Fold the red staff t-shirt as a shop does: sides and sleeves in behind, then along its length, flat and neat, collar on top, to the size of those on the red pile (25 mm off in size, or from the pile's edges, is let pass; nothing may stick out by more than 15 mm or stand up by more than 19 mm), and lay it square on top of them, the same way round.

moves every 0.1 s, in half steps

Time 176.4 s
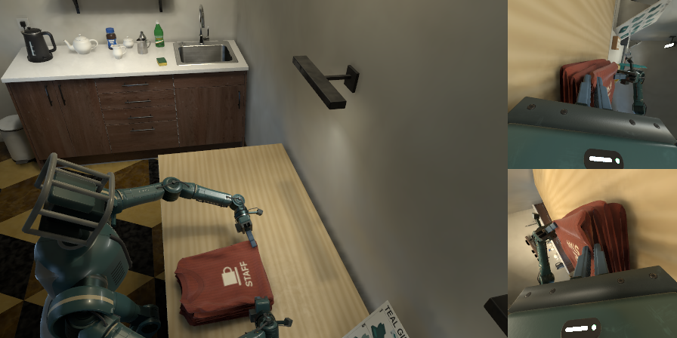C538 R518810441487553584508585448008e464761356 L517810503538541417495411454008e426762539

R502500500 L504500501
hold
hold
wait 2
R500498502 L502498500
R501496506500500500510 L502496498500500500508
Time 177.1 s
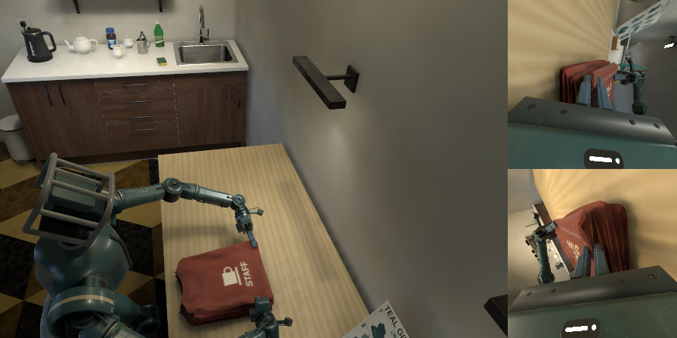C538 R518810442487553584508585448008e464761356 L517810503538541417495411454009e426762538

R499492508 L501492496
R499490506500500500521 L499492496500500500514
R499490504 L499490496
R500490502500500500516 L498490498502500500514
R502490498 L494490503
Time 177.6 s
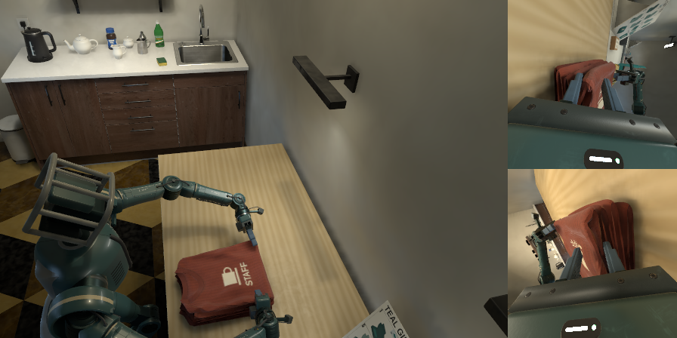C538 R518808443487553584508585448043e465760356 L517807502538541417495411454038e426761540

R501490494500500500510 L493492511500500500508
R503490490 L492490513
R504492485 L490492517
R506492481 L490492517
R506494481 L490492517
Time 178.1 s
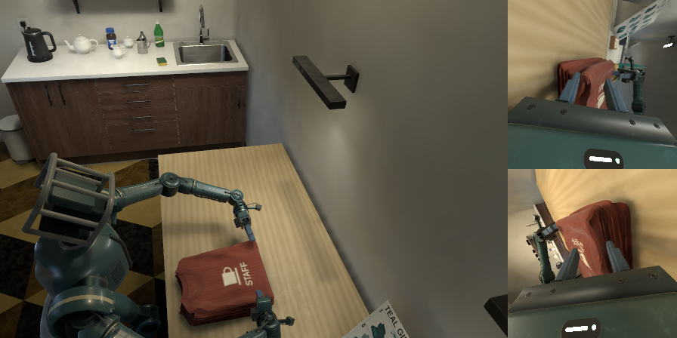C538 R519806440487553584508585448050e464758354 L515805506538541417495411454044e423759543

R506494481 L488494518
R504494481500500500505 L486494518500500500503
R504492481 L486494516500500502500
R504492483498500500500 L488492516502500502500
R504490485494500501494 L487490512505500505500
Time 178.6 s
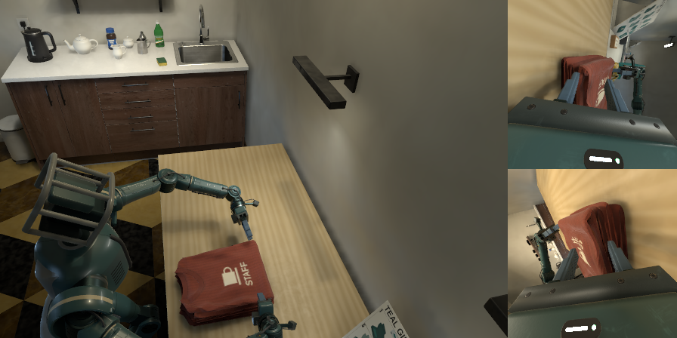C538 R520804435487554583508584447055e464757352 L512803511538542418496412453047e420757547

R502488486492500499491 L487488512509498509496
R500486488492500497500 L487486510509498509500
R500486488492500497497 L487486510509498509495
R501484490490500499500 L489484508507498509500
R499484492490500499500 L489484506507498507500
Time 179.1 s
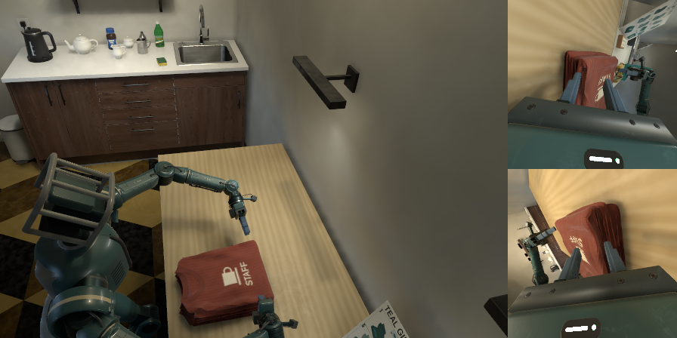C538 R520800432488561579509580440043e463753350 L508799513536551422504416446042e417751551

R499482494494500499500 L490484503507498505500
R499484496494500499497 L492486503507498505500
R500488498 L494488501505500505500
R498492500 L496492501503500504503
R500498498498500500500
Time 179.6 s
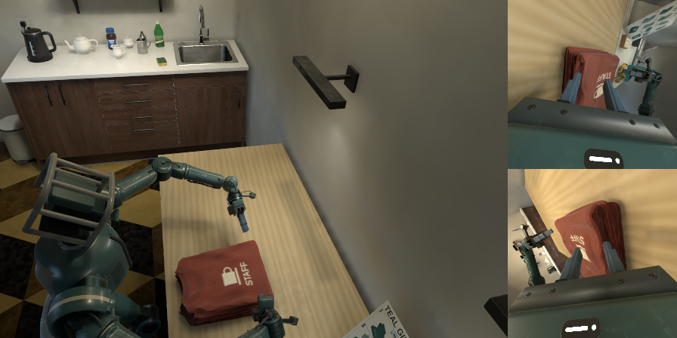C538 R520797431489563576509577437040e463750350 L507796514535556425508418443045e415746553

hold
R500500500 L500500500500500500495
Re500492500
hold
hold
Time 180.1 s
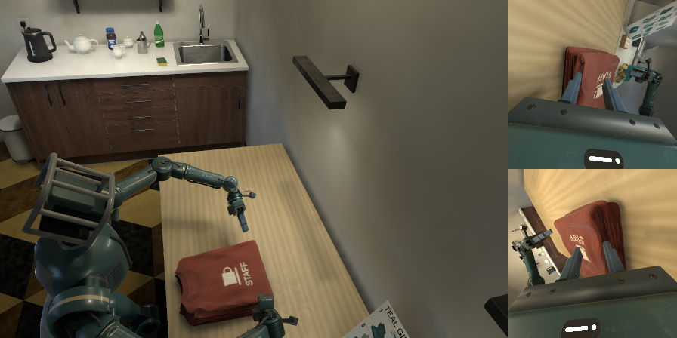C538 R520797431489564576509577437040e463748350 L507796514535556425508418443040e415746553

hold
R496498501497494496503 L498496500503498506500
R492494499495488493500 L494494499504494512503
R488490500492484487500 L491492495506488517500
R484490500490482485494 L489492495507486521500
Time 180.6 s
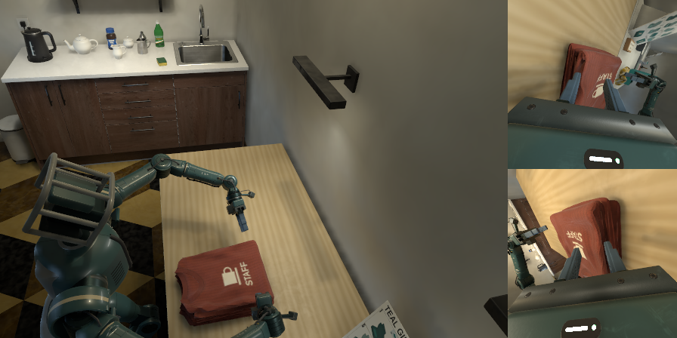C538 R518795431487568572520573435043e464747350 L505795513533562429519422441043e415742554

R482488500490478483500 L489488493507486523495e501458496
R482488498487476482500 L489488491509484525494
R480490499487476482500 L487488492510484527500
R478490499487476482500 L485490492510482527500
R480490501487476482500 L487490492509482525500
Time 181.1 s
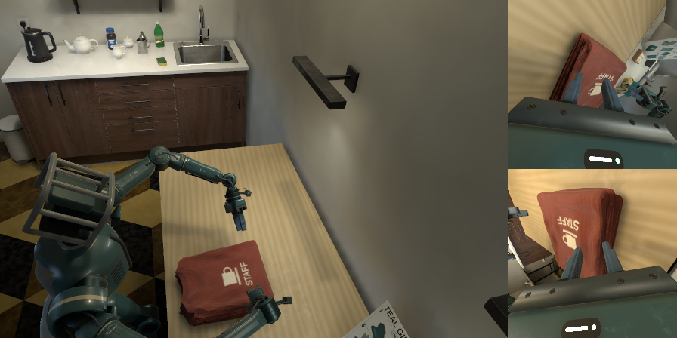C538 R513792431484578561545560435037e464742350 L502792511528574439545434440037e415731552

R480490503487476482500 L486490490509484525500e505474489
R480492501487476482503 L485492492508484527500e507486491
R478494501487476482496 L485494492508484527497e507486489
R480494501487476482500 L485494490510484527507e510482485
R480496501489476481500 L484496488510484527500e512486484
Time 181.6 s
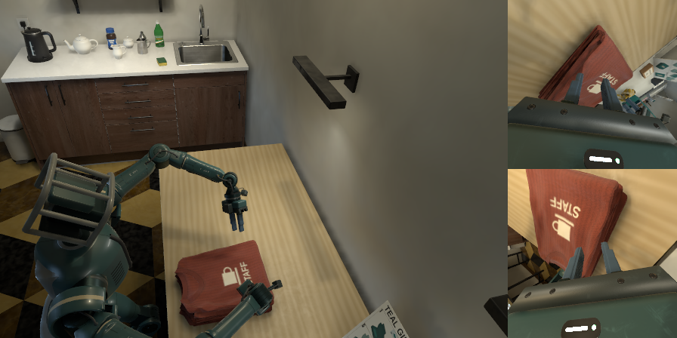C538 R508791431486586549566545440033e463737350 L498791509518583448566450443034e417726549

R480496503489476481500 L484498488509482525500e511492488
R478500503487476482500 L484500488509482523500e511492488
R478500503488474485500 L484502488511478519500e507484489
R476500503488472489500 L486502490512474515503e499482494
R476500503489472491503 L488502487514472512500e495486497
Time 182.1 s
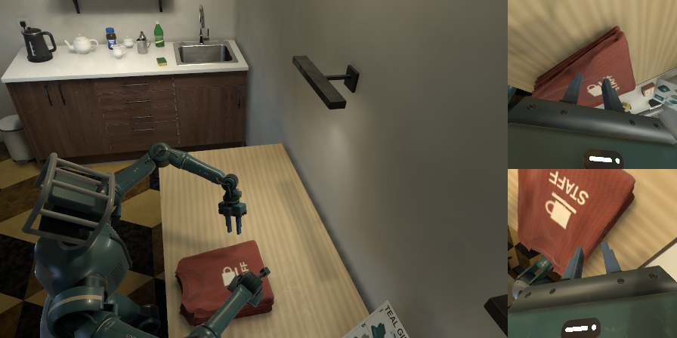C538 R501791431489593536586528456033e463733351 L494791506511591460585471456037e418722546

R476500503488472489500 L488500487514472510495e497486496
R476502503486472490496 L488500487512472511500e499480492
R474502503487472492495 L486500488512472511500e501480490
R475502505489472491500 L486504486514472510500e503488490
R476502505489472491500 L486502486514472510500e505490489
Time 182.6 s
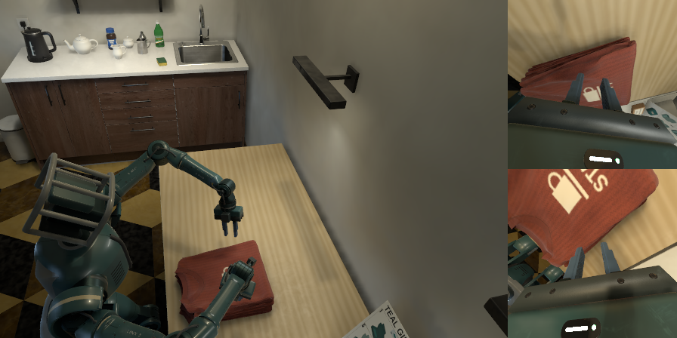C538 R495791433490597523596516478031e464731354 L491791503511596475596483477032e418718544

R476500505489472491500 L486500484514472510500e508486485
R475500505489472491500 L486502484514472510503e509484481
R475500507488472489500 L486502484514472512500e511484476
R475502505488472489500 L484502484514472512496e513488478
R475502505487472492500 L483500482514472510500e514494482
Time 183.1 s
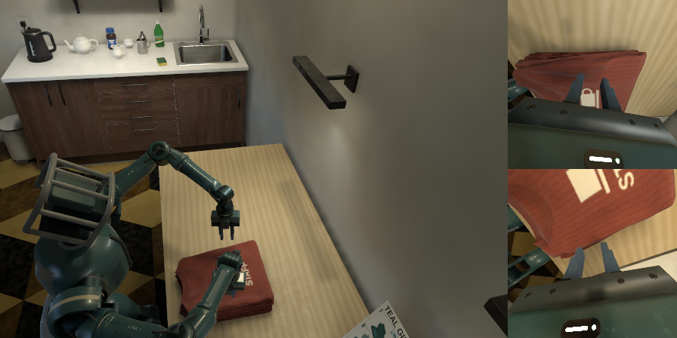C538 R488791434494599511600506502031e465727358 L487791499506599489600494501031e420715539

R475502507487472492503 L483502482514472510500
R477502507489474491500 L486502484512474511500
R479500507491476493496 L488502484509478509500
R484500504493482495500 L490500487509482507500
R488500504495488497500 L493500491507488505500
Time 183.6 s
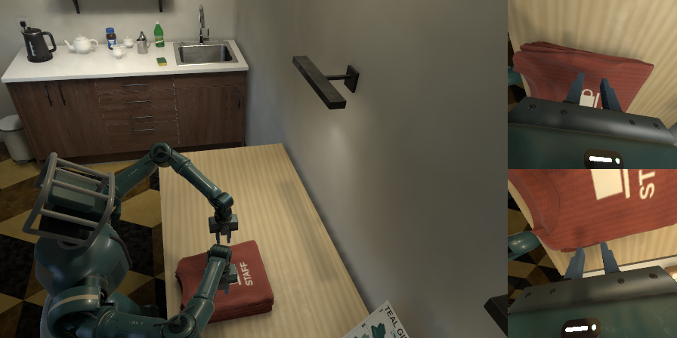C538 R483792435499600501598501522030e466725363 L484791495500600500598500521031e424712533

R494500503498494498500
hold
R500500500
hold
hold
hold
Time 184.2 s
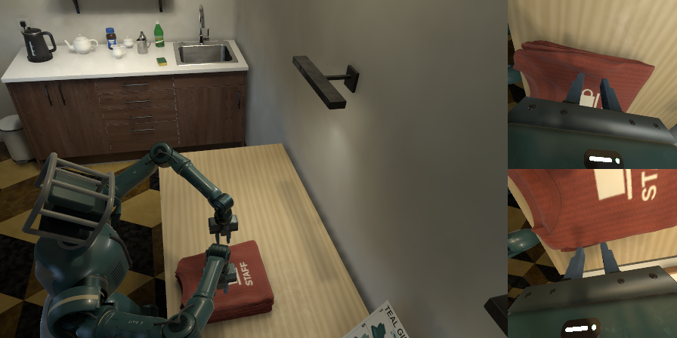C538 R483791436500600500597500524030e466725363 L483791494499600500598501522031e424712532

R492500499500500500503
R485502496 L498500500
R477502495500500500494 L498502498
R473502494500500500493
R467502492 L498504498
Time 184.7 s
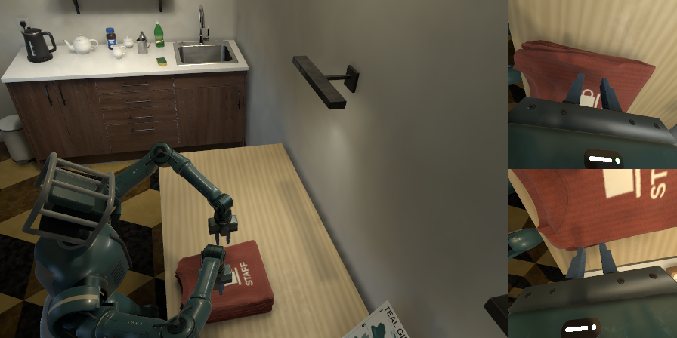C538 R479792435499600500597500524026e465724362 L483792494499600500598501522031e424712532

R467504492 L498506498
R467508492e495492491 L498508498
R464510491500500500496 L498510500
R464512491 L498512500
R467514492500500500497 L498514498
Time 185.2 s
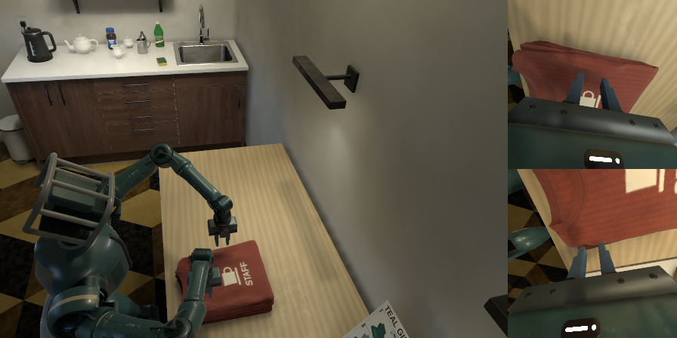C538 R469794432500600501597500524022e464723359 L483794494499600500598501522031e424712532

R469518492 L498518498
R473522494500500500497 L498520498
R477528495 L498526498
R483532496 L500532498
R492534497 L500534500
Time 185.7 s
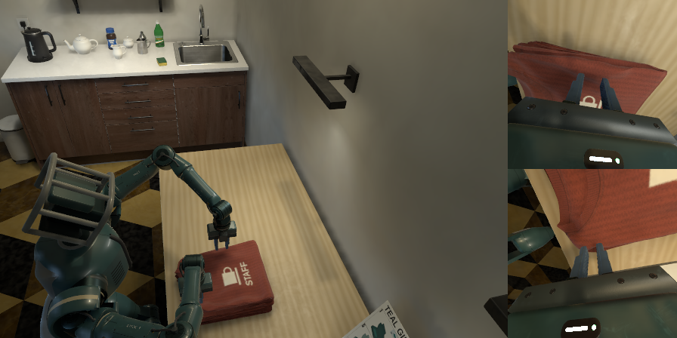C538 R462800431500600501597500524016e464726358 L482800493499600500598501522031e426715532

R498536498 L500534500
R500536500 L500536500e507524505
R502536500 L500536502e506532511
R502534498 L499532504e505528509
R501530496 L499528504500500500497
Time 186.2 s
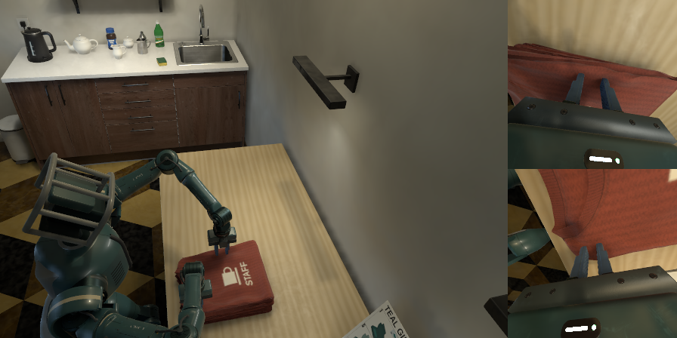C538 R462809431500600501597500524016e466730359 L482809494499600500598501522031e428721533

R501524496 L499520504
R501516496 L499514504500500500490
hold
L500508502500498500509
hold
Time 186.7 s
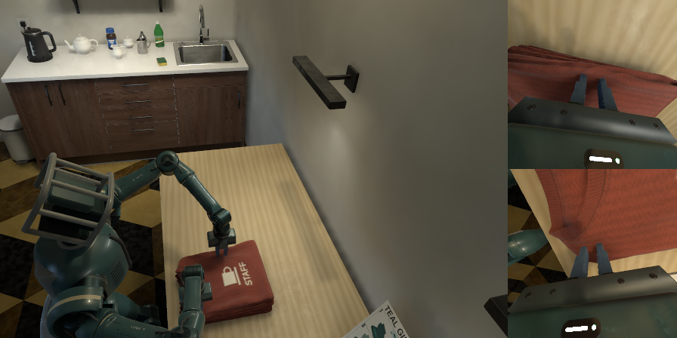C538 R462812430500600501597500524016e466732359 L482811494500600500598500522021e428723534

hold
L498508500
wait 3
R502504498 L498502500
R502496498 L500496500
R502486498 L500486500
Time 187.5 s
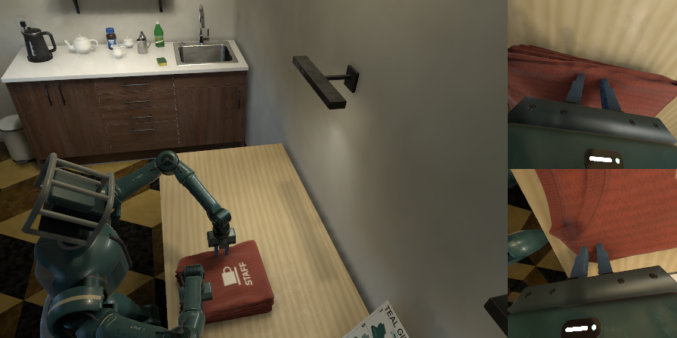C538 R462811430500600501597500524016e466732359 L482811494500600500597500523030e428722534

R500476498 L500476500
R500470498e494476499 L500470500
R500470500e494474501 L500470502
R498470500e495484497 L500472502
R498472500 L500474500
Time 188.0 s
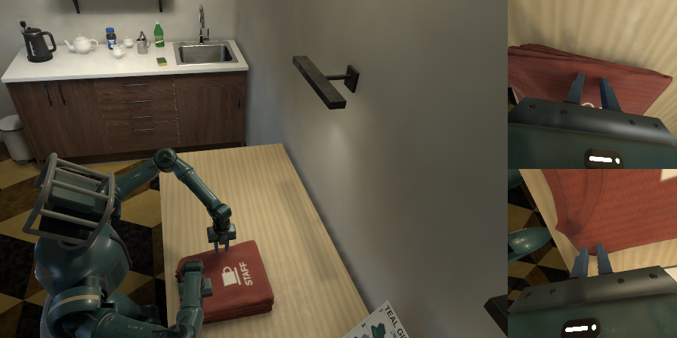C538 R462804430500600501597500524016e465727358 L482804495499600500597501523030e426719534

R500478500 L500478498
R500486500 L500486500
hold
R500498500
hold
hold
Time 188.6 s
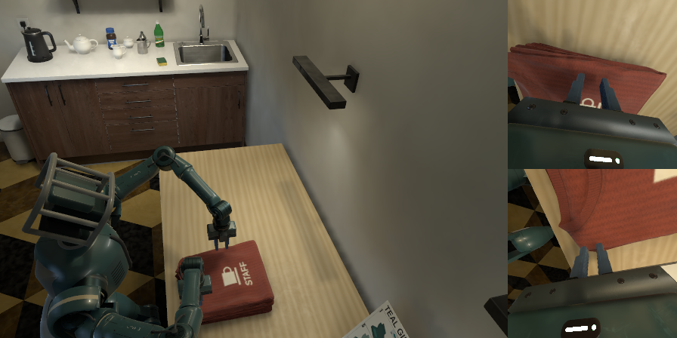C538 R462801430500600501597500524016e464726357 L482801495499600500597501523030e425717534

R506500503 L506500501
R515500504500500500505 L512500502500502500503
R523502505 L521502505
R527502506 L523502507500500498500
R529500508 L527500508500498498495
